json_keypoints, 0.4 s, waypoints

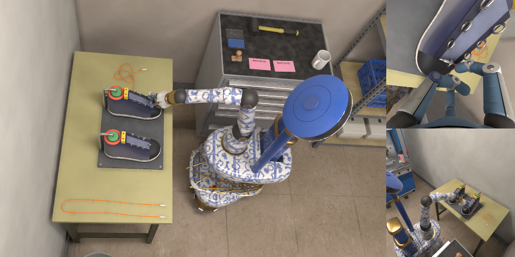R 553 -118 125, 49 -30 -82, 2 -93 36, 25, tips 0 27 103, 15 9 133, -15 9 133. Base. Camera 627 930 1962, -14 -44 -89, -99 -2 17
{"arm": {"points": [494.3, -81.4, 222.8, 552.5, -96.8, 116.6, 553.3, -138.7, 132.6], "thumb": [0.0, 26.9, 103.3], "index": [14.8, 8.5, 132.7], "middle": [-14.9, 8.6, 132.8]}, "base": [0.0, 0.0, 0.000]}

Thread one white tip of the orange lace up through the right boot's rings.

{"arm": {"points": [495.6, -79.1, 218.1, 553.9, -94.0, 111.8, 555.1, -136.2, 128.0], "thumb": [0.0, 27.7, 102.0], "index": [14.9, 8.7, 132.7], "middle": [-15.0, 8.7, 132.7]}, "base": [-0.4, -0.5, 0.000]}
